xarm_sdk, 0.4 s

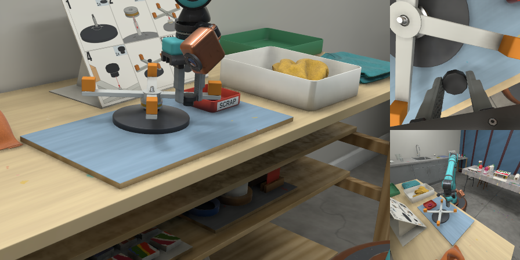R 613 49 92, 0 1 -100, -80 -60 0, 33. Camera 456 1260 466, 11 -93 -34, -99 -13 5
arm.set_servo_cartesian([612.6, 48.8, 92.5, -179.9, 0.5, -53.1])
arm.set_gripper_position(258)

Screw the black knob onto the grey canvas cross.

arm.set_servo_cartesian([691.9, 4.8, 125.7, -180.2, 0.2, -19.3])
arm.set_gripper_position(0)
